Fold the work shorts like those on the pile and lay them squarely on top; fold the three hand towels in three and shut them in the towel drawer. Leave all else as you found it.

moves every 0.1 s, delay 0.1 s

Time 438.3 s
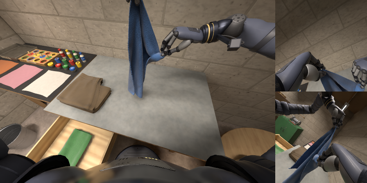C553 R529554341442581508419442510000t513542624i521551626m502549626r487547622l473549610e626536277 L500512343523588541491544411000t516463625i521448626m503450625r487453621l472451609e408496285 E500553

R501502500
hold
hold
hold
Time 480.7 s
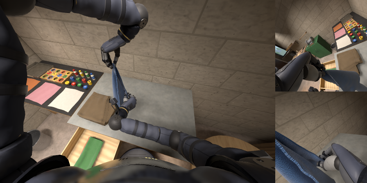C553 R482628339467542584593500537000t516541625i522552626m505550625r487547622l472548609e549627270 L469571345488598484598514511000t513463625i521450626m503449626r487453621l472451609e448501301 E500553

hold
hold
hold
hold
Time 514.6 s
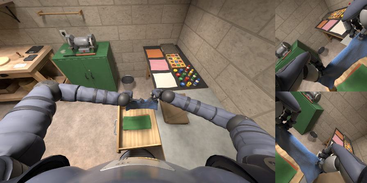C553 R533654347500600504475496597001t522539624i524557627m505553625r487548622l472550609e608600279 L487653343499600505491505400001t510459623i520446626m503442627r487452622l472451609e410577307 E500553

hold
hold
hold
hold
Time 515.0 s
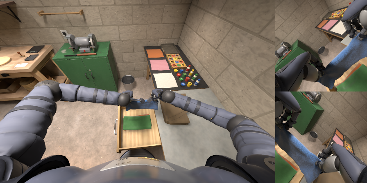C553 R533654347500600504475496597001t522539624i524557627m505553625r487548622l472550609e608600279 L487653343499600505491505400000t510459623i520446626m503442627r487452622l472451609e410577307 E500553

hold
R497504500 L497504500
R494508499 L494509499
R491513499 L490514499
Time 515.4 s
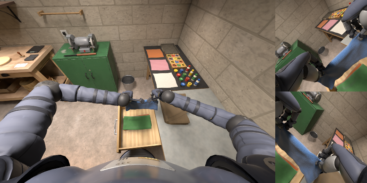C553 R532655347500600505475496597001t522539624i524557627m505553625r487548622l472550609e608600279 L486654343499600505491505401000t510459623i520446626m503442627r487452622l472451609e409577307 E500553

R488517499501501500500 L488517499501500499500
R487520499 L487520499
R487521499501500501500 L487522500
R489522500501500501500 L489523500501501500500e496508494
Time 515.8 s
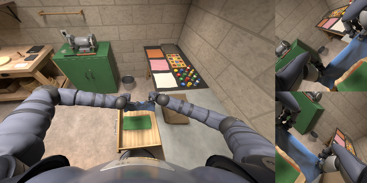C553 R527663347499600505476495597001t522539624i524557627m505553625r487548622l472550609e602606279 L481663343500600506491506401000t510459623i520446626m503442627r487452622l472451609e406582303 E500553

R491523500 L491523500e498508495
R493523500501501500500 L492523500501500499500e499510495
R494523500 L493523501501500499500
R495524500502500501500 L494524501
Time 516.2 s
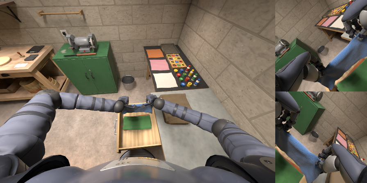C553 R523673347499600506477493597001t522539624i524557627m505554625r487548622l472550609e597611277 L477673344501600507490507401000t510459623i520446626m503442627r487452622l472451609e406586301 E500553

R495524500502500501500 L495524501502500500500
R496524501502500500500e490508497 L496525501
R497525501502500500500e490507498 L497525502502500500500
R498525501502500501500 L497525502502500500500
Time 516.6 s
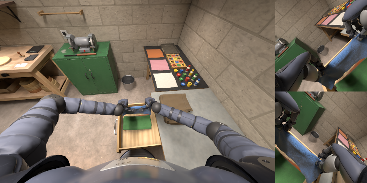C553 R521684347498600509477491597001t522540624i524557627m505554625r487548622l472550609e592615276 L475684345501600509490509401000t510459623i520446626m503442627r487452622l472451609e408592299 E500553

R498525501502500501500 L498525501502500499500e509514495
R499525500502500500500 L499525500503500499500e510515495
R500525500503500500500 L499525500
R500526499503500501500 L500525499502500500500
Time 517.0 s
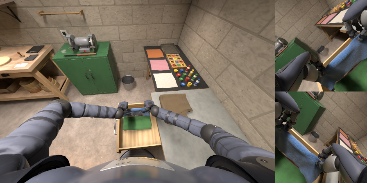C553 R521695348497599512477487597001t522540624i524557627m505554625r487548622l472550609e587619273 L475695345502599512490513401000t510459623i520446626m503442627r487452622l472451609e412599296 E500553

R500525497503500501500 L500525498503499500500
R501524495 L500525495503499500500
R501523493502500500500 L500523493502500500500t509469484e511515492
R502522489502500500500 L501521490502500500500e510513492
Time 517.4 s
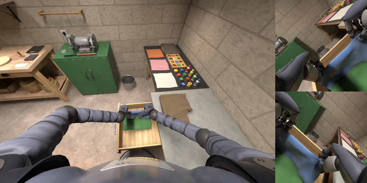C553 R521704347496599515477485596001t522540624i524557627m505554625r487548622l472550609e583622270 L475705344501599516490516402000t510459623i520445626m503442627r487452622l472451609e415605293 E500553

R501521485502500501500 L501520486502500500500e509514489
R502519482 L501520482502500500500e508514488
R502518481502500500500 L502518481
R502517481 L502517481501500500500
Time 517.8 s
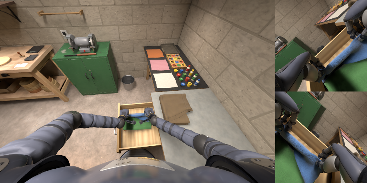C553 R521713340496598517478482596001t522540624i524557627m505554625r487548622l472550609e580626264 L475713338502598518490518402000t510459623i520445626m503442627r487452622l472451609e419611289 E500553

R502517481 L502516481
R502517481 L502517480
R502516480 L501517480
R502515479e498504488 L501515480
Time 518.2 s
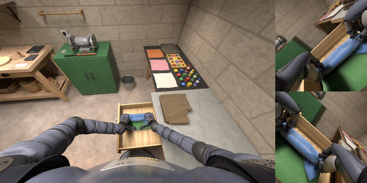C553 R522721332496598518478481596001t522540624i524557627m505554625r487548622l472550609e577629257 L476721329502598519490519402000t510459623i520445626m503442627r487452622l472451609e422616283 E500553

R502514479 L502513480
R503512481499500500500 L502512480499500500500e506506493
R502510481498500500500 L502510481498500500500
R502507485498500499500 L502507485498499500500
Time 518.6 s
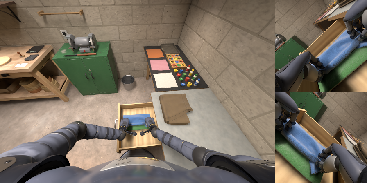C553 R523727323496598517478482596001t522540624i524557627m505554625r487548622l472550609e576631251 L477727320502598517490518402000t510459623i520445626m503442627r487452622l472451609e425620279 E500553

R501504488498499499500 L501504488498500500500
R501502493 L500502493
hold
hold
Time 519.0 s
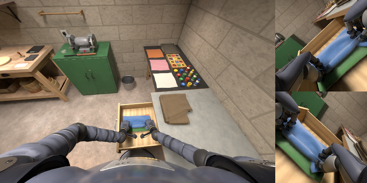C553 R523728319496599515477484596001t522540624i524557627m505554625r487548622l472550609e577631249 L477728317502599516490516402000t510459623i520445626m503442627r487452622l472451609e425621277 E500553

L500500500
R500500500
hold
R500497502 L500497501499499500500
R500494504498500499500 L500494502498499500500
R500489506497500499500 L499489505497500501500
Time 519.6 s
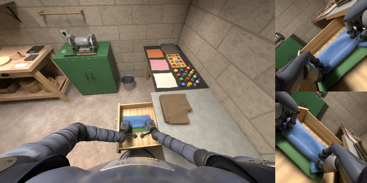C553 R523727320496599515477485596001t522540624i524557627m505554625r487548622l472550609e577631249 L477727317502599515490515402000t510459623i520445626m503442627r487452622l472451609e425621278 E500553

R499485508496500499500 L499485507496500501500
R499482508495500499500 L499481508495500501500
R499479509495500499500 L499479507495500500500e488485515
R499478507495500499500 L499478507495500500500e488484516
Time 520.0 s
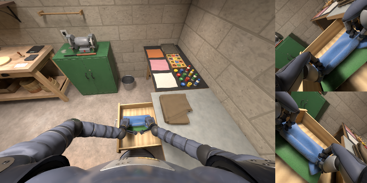C553 R523720322498600509477491597001t522540624i524557627m505554625r487548622l472550609e582629254 L477720319501600509490509401000t510459623i520446626m503442627r487452622l472451609e420617281 E500553

R499478507496500499500 L499478506495500501500e489485514
R500478506496500499500 L500478506495500501500e489485512
R500478505495500499500 L500477505495500500500e490485511
R500477503495500498500 L500477503495500500500e490484511
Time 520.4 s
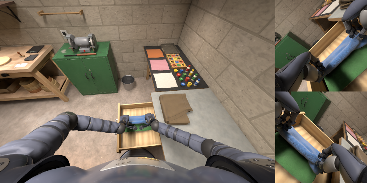C553 R523711325499600503477497597001t522540624i524557627m505553625r487548622l472550609e587625259 L477711322500600502490502400000t510459623i520446626m503442627r487452622l472451609e415610287 E500553

R500475500494500498500 L500476500494500501500e490483511
R500475497493499498500 L500475497493500501500e490483511
R500475496493499499500 L500475495493499501500e491483510
R501479494493500499500 L501479493493500501500
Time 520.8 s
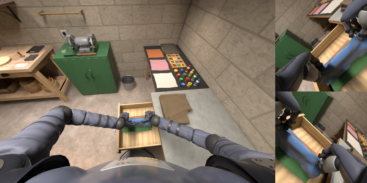C553 R523699324502600492477508597001t522539624i524557627m505553625r487548622l472550609e593620265 L477699321499600492491492401000t510459623i520446626m503442627r487452622l472451609e410601293 E500553

R501484492493500498500 L501484492492500501500
R501490489493500498500 L501490489492500501500
R501494486493500498500 L501494485493500501500
R501496485494500499500 L502497484494500500500
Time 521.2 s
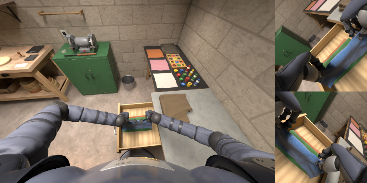C553 R523694319504598483478518596001t521539624i524557627m505553625r487548622l472550609e595619266 L478694315498598482491482402000t510459623i520446626m503442627r487452622l472451609e408598294 E500553

R501498486495500499500 L502498486495500500500
R501499491e503498502 L501499490
R501500496
hold
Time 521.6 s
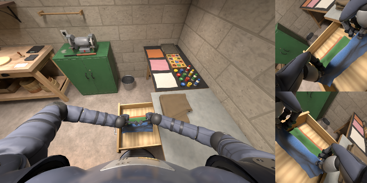C553 R524693315505598479478522595001t521539625i524557627m505553625r487548622l472550609e596618266 L478693311498597478491478403000t510459623i520446626m503442627r487452622l472451609e408598294 E500553

hold
hold
hold
hold
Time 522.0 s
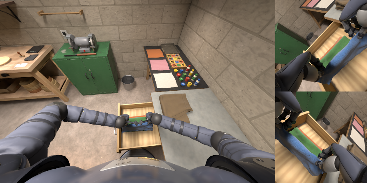C553 R524694315505598478478522595001t521539625i524557627m505553625r487548622l472550609e596618266 L478693311498597478491478403000t510459623i520446626m503442627r487452622l472451609e408598294 E500553

hold
hold
hold
hold
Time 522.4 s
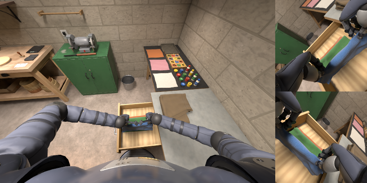C553 R524694315505598478478522595001t521539625i524557627m505553625r487548622l472550609e596618266 L478693311498597478491478403000t510459623i520446626m503442627r487452622l472451609e408598294 E500553

hold
hold
hold
hold
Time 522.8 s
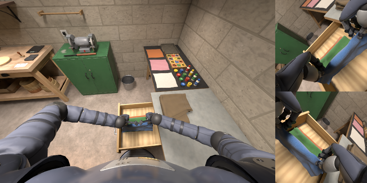C553 R524694315505598478478522595001t521539625i524556627m505553625r487548622l472550609e596618266 L478693311498597478491478403000t510459623i520446626m503442627r487452622l472451609e408598294 E500553

hold
hold
hold
hold
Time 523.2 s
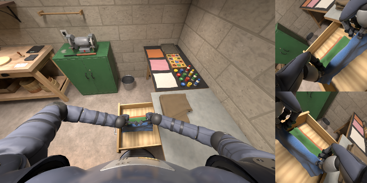C553 R524694315505598478478522595001t521539625i524556627m505553625r487548622l472550609e596618266 L478693311498597478491478403000t510459623i520446626m503442627r487452622l472451609e408598294 E500553

hold
hold
hold
hold
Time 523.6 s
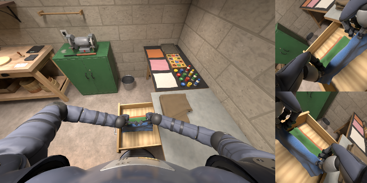C553 R524694315505598478478522595001t521539625i524556627m505553625r487548622l472550609e596618266 L478693311498597478491478403000t510459623i520446626m503442627r487452622l472451609e408598294 E500553

R500505498500499500500 L500505498
R501510496500498500500 L500510496500501500500e504504499
R501515495501498500500 L500515495501502500500e505506498
R502518497502498500500 L500518497502503500500e506509496
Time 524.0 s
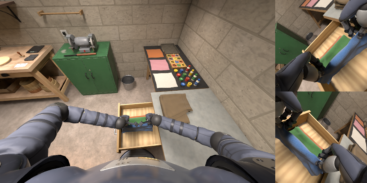C553 R524696314505598479476522595001t521539624i524557627m505553625r487548622l472550609e596618265 L478696310498598478490478403000t510459623i520446626m503442627r487452622l472451609e408599294 E500553

R501521500502498501500 L500521500502502500500e507510495
R500522504501498501500 L499522505e509510496
R499521510 L498521510e509508498
R499519514 L498520514e510507500
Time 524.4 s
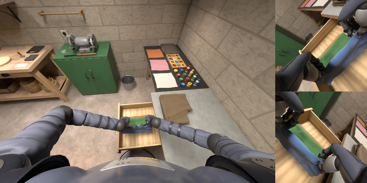C553 R524706315505598481474520594001t522539624i524557627m505553625r487548622l472550609e593620264 L478706311497598480487480403000t510459623i520446626m503442627r487452622l472451609e412603292 E500553

R499518516 L498518516e511505501
R499518517 L498517517e511505501
R499517518501500500500 L498516518501500500500e512505501
R499516518 L498517518
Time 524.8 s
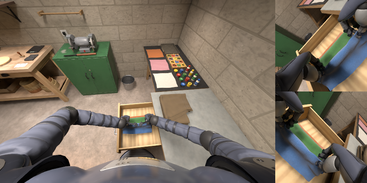C553 R523713322505598481474520594001t522539624i524557627m505553625r487548622l472550609e587622268 L477713318497598480487480403000t510459623i520446626m503442627r487452622l472451609e416606292 E500553

R499516518501500500500 L497517518501500500500
R498516518502500500500 L497516518502500500500
R498516517502500500500 L498516518
R499515517503500501500 L497516518503500500500
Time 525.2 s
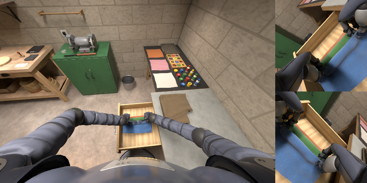C553 R522721330505598483474518595001t522539624i524557627m505553625r487548622l472550609e577623272 L477721327498598482487482402000t510459623i520446626m503442627r487452622l472451609e424610292 E500553

R499514517504500501500 L498514517504500500500
R499512516504500501500 L498512516504500500500
R499509514503500501500 L497509514503500500500
R500506511503500500500 L498506510503500500500
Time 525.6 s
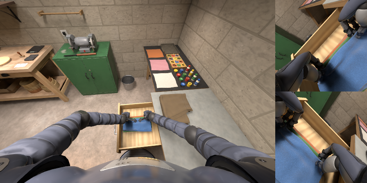C553 R522726336503599487473513595001t522539624i524557627m505553625r487548622l472550609e571624274 L476726333498599487487486402000t510459623i520446626m503442627r487452622l472451609e428613290 E500553

R500503506502500500500 L499503506
hold
L499500501
hold
hold
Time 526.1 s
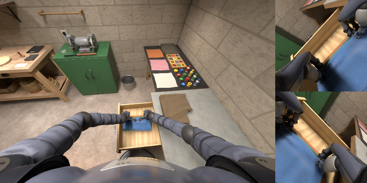C553 R522727339503599489473511596001t522539624i524557627m505553625r487548622l472550609e567624276 L476727335498599489487489402000t510459623i520446626m503442627r487452622l472451609e431614289 E500553

Rt498532483m500492496l500500501 L499500501501500499500t509469485i499520491
R500500501t497520490i496488494m499499498r500507501l499506502 Lt507481492i500510495m501505496r500493501l498493501
R500500502501500500500t494497498i497506498m499512500r499517501l498517502 L500500502t505506500i500490500m501491498r499483501l497482502
R500500504t494479500i498516499m500517500r500526500l500523500 L500500503t504524502i499476501m501487499r500474501l499477501
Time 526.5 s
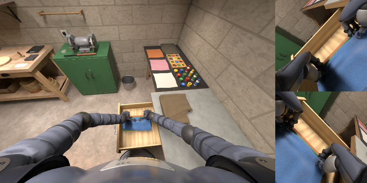C553 R522727339503599490473511596004t520539623i522560626m504557624r487556623l471557611e567624276 L476727336499599490487490401004t512459623i522441626m503438626r487445622l470443611e431614289 E500553

R500500504t495475501i498519499m500521501r501518499l501520499 L500500503501500500500t504527501i499482499m501484499r501482500l502479499
R499499504501500500500t497477500i499516499m500515500 L501499503t501524500i499487498m500488500r501492499
R499499503t499492500i500506500m500507500r501506500l501507499 L500499503501500500500t501515499i500496499r500494499l502493498
R500499502501500501500t500499500 L500499503t500509499i500499500m500499500r500495499l501497499
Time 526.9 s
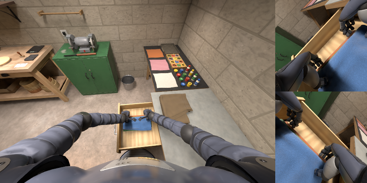C553 R522727340503600491473510596048t515515624i521578625m504577625r488574622l471577610e566624276 L475727337499600491487490401049t515486624i521422625m504423625r487427622l472422610e431614289 E500553

R500498503t500502500r500503500 L500499502501500500500t500499500
R500499503501500500500t500502500i500499500 L500499503t499494501
R499499504 L499500503501500500500t499493501e502498502
R499500503501500500500 L500500504
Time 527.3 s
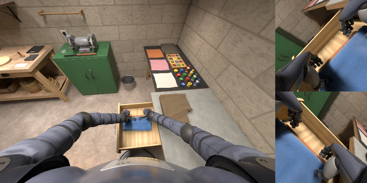C553 R522727342503600492473508596047t515516624i521578625m504578625r488578622l472580609e566624276 L475727338499600492487492401049t515487624i521422625m504423625r487422621l473420609e431614289 E500553

R500499503 L500499504501500499500
R500499502 L500499503
R500499503501500500500 L499499502501500500500
hold
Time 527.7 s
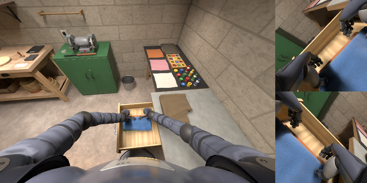C553 R522727343502600493473508596046t515516624i521577625m504578625r488578622l472580609e565623277 L475727340500600493487493401047t515484625i521422625m504423625r487422621l473420609e432614290 E500553

hold
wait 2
R500492501501500501500 L500492501501500500500
R499484502502500501500 L500484502502500500500
R500475502503501501500 L500475503503500500500
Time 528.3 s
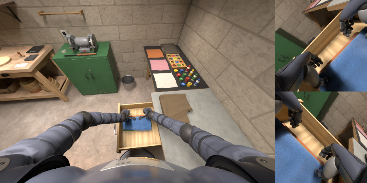C553 R521726344502600494473506596046t515516624i521577625m504578625r488578622l472580609e566623276 L475726340499600494487494401047t515484625i521422625m504423625r487422621l473420609e431613290 E500553

R500469500503500502500e530496495 L501469500503500499500
R501464497503500502500e534494495 L500464496503500499500e472481508
R501462494503500501500 L500462493503500500500e473481507
R501463490503500501500 L501464490503500500500e475483504
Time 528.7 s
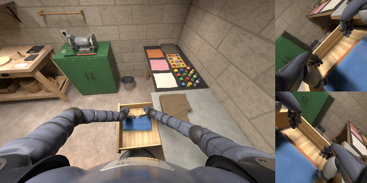C553 R521713344500600499474501596046t515516624i521577625m504578625r488578622l472580609e578622274 L475713340500600499487499401047t515484625i521422625m504423625r487422621l473420609e420607293 E500553

R501467488503500501500 L501467489503500499500e479486502
R501474488 L501474488
R501481490501500500500 L501481490501500500500
R501490494 L501490494
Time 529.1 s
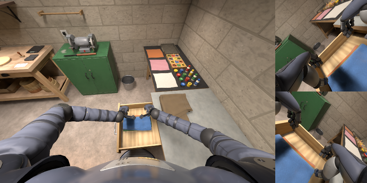C553 R522698339499600503474497596046t515516624i521577625m504578625r488578622l472580609e590620269 L476698336501600503487503401047t515484625i521422625m504423625r487422621l473420609e410600294 E500553

hold
hold
hold
hold
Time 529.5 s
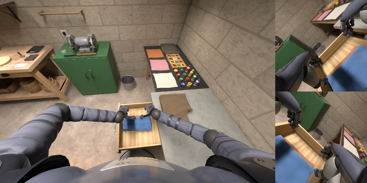C553 R522696338499600503474497596046t515516624i521577625m504578625r488578622l472580609e591620269 L476696335501600503487503401047t515484625i521422625m504423625r487422621l473420609e409600293 E500553

hold
Le498504495
Le494512486
Le492518478
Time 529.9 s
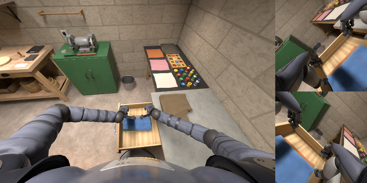C553 R522696338499600503474497596046t515516624i521577625m504578625r488578622l472580609e591620269 L476696335500600503487503401047t515484625i521422625m504423625r487422621l473420609e409601293 E500553

Le494520475
Le496519475
Le498519475
Le499519474
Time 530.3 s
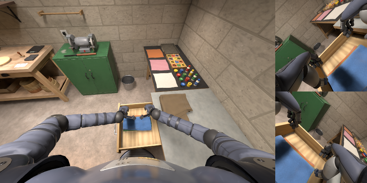C553 R522696338499600503474497596046t515516624i521577625m504578625r488578622l472580609e591620269 L476696335500600503487503401047t515484625i521422625m504423625r487422621l473420609e406611281 E500553

Le501519474
Le504518474
Le506517474
Le508517474
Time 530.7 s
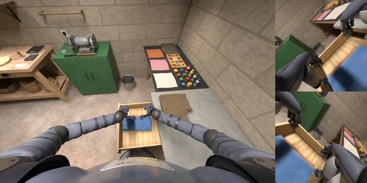C553 R522696338499600503474497596046t515516624i521577625m504578625r488578622l472580609e591620269 L476696335501600503487503401047t515484625i521422625m504423625r487422621l473420609e408618270 E500553

Rt500498500i500502500m500502500r500502500l501502500 L500500500501500500500t500498500i500502500m500502500r500501500l500502500e509517474
R501494499t500489500i500510500m500510500r500511500l501510500 L499496498502501500500t500490500i500510500m500510500r500510500l500511500e504510479
R502485497t500488500i500512500m500511500r500512500 L497491496503503499500t500488500i500512500m500512500r500512500l500512500e494502487
R504474495501499500500 L495485495504504499500t500488500i500512500m500513500r500512500l500512500e485496491
